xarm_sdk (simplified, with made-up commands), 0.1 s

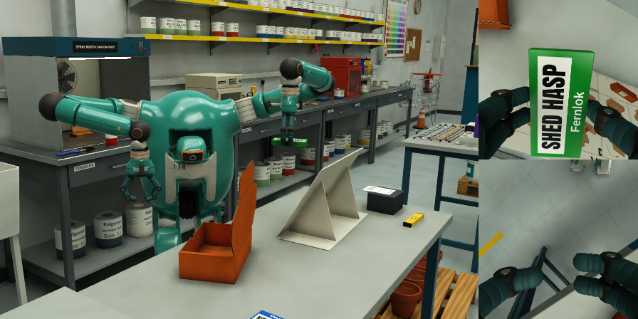R 372 -194 936, 0 -2 -100, -10 99 -2, 26, tips 0 -22 130, 12 21 131, -12 21 131. L 407 301 1138, -1 1 -100, -90 43 1, 49, tips 0 34 145, 12 -33 146, -12 -33 146. Base. Camera 1934 -189 1438, -95 20 -23, 20 98 1
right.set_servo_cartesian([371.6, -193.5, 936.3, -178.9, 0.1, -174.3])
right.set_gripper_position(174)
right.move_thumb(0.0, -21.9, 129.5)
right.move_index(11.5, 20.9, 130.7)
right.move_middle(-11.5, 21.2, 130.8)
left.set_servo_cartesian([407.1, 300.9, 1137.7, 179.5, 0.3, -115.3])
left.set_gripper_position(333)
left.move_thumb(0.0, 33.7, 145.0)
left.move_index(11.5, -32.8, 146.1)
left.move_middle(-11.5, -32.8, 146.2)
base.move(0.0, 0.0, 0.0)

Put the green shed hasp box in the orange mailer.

right.set_servo_cartesian([371.3, -193.7, 936.5, -178.8, 0.1, -174.3])
right.set_gripper_position(175)
right.move_thumb(0.0, -21.6, 128.6)
right.move_index(11.5, 20.9, 130.8)
right.move_middle(-11.5, 21.4, 130.8)
left.set_servo_cartesian([406.7, 300.7, 1138.4, 179.5, 0.4, -115.3])
left.set_gripper_position(232)
left.move_thumb(0.0, 19.8, 142.0)
left.move_index(11.5, -21.7, 144.1)
left.move_middle(-11.5, -21.7, 144.2)
base.move(0.8, -33.3, 0.8)
